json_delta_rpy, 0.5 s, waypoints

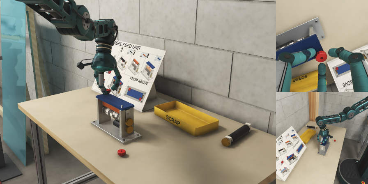R 584 168 154, 19 8 -98, 90 39 21, 34, tips 0 -25 153, 22 13 152, -22 13 153. Base. Camera -297 -622 552, 77 55 -33, 58 -81 0

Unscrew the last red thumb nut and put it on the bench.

{"arm": {"position": {"x": 1.2, "y": -0.7, "z": -0.3}, "rotation": {"roll": -0.1, "pitch": 0.1, "yaw": -67.8}, "index": {"index_x": -0.2, "index_y": -0.3, "index_z": 0.0}, "middle": {"middle_x": 0.1, "middle_y": 0.4, "middle_z": 0.0}}, "base": {"forward": -0.3, "left": 0.0, "turn_left": -0.1}}
